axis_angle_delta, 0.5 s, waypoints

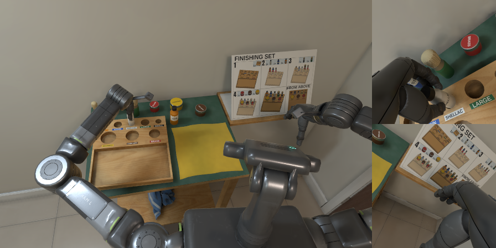R 423 -256 224, 0 0 -100, 100 0 0, 96, tips 15 -12 123, 21 106 124, 4 106 125, -13 107 122, -28 104 102. L 628 342 85, -1 -1 -100, -99 -15 1, 20, tips 15 -27 124, 25 -61 126, 6 -62 125, -10 -43 56, -22 -42 51. Base. Camera -89 177 842, 66 -7 -75, -6 -100 5

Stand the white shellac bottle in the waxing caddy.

right position: 0.0 0.0 0.0
left position: -0.1 0.0 -1.1; rotation: 0.67 -0.74 0.05 0.5; gripper: 0.5; thumb: 0.2 -2.1 -0.6; index: -0.3 1.2 -0.4; middle: 0.0 0.9 -0.4; ring: 0.0 0.0 0.0; little: 0.1 0.1 0.1
base: 0.0 0.0 0.0
